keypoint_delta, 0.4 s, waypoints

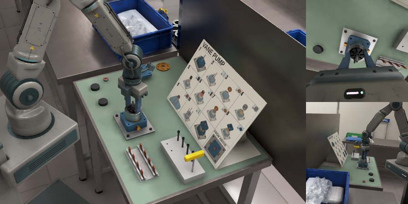R -64 950 1086, -1 100 0, 73 0 -69, 42. Base. Camera 1047, 1 65 76, 100 -1 0

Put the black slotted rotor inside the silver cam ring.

R500499500491500507508500493 B500500500
